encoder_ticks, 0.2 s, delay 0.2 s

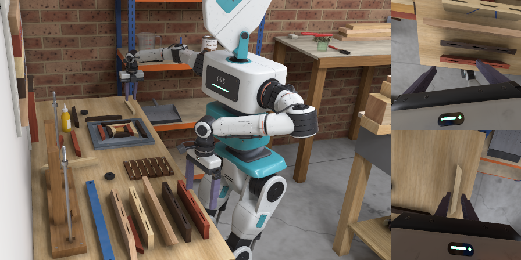R joints 107 107 -120 48 -92 70 46, 107 -846 73, -4 -17 -99, -98 21 0, 34. L joints 108 56 -117 117 -87 75 -121, 400 250 138, 0 0 -100, 0 -100 0, 128. Torso joints 362. Base. Camera 1167 1235 957, -54 -73 -42, -82 57 6
3270,3267,685,2593,998,2844,2568,34,3273,2683,717,3384,1061,2897,671,128,362,0,0,2048

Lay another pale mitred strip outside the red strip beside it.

3309,3245,583,2550,1052,2798,2549,34,3273,2683,717,3384,1061,2897,671,128,362,0,0,2048
